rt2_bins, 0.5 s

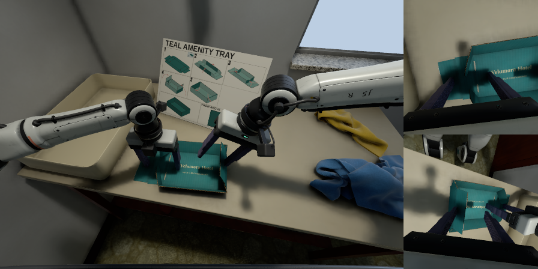R 408 -39 92, 4 40 -91, 9 91 41, 80. L 427 137 14, 0 0 -100, -10 -99 0, 100. Base. Head 0 50. Camera 145 0 518, 64 0 -77, 0 -100 0

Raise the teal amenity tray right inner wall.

0 124 89 143 80 135 120 96 128 128 128 128 128 128 56 128 128 128 128 128
